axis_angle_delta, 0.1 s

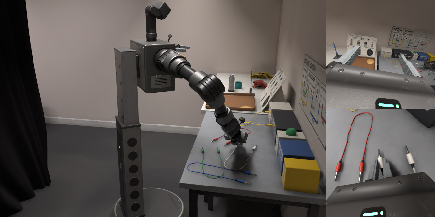R 410 -432 848, 57 49 -66, 65 -76 0, 13. L 421 354 1272, 81 -59 -7, -59 -81 -7, 110. Base. Camera -487 -1811 1551, 30 91 -30, 95 -32 -2

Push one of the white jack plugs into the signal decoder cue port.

right position: 1.1 0.6 3.4; rotation: -0.01 0.00 -1.00 4.9; gripper: 0.0
left position: 0.0 0.0 0.0
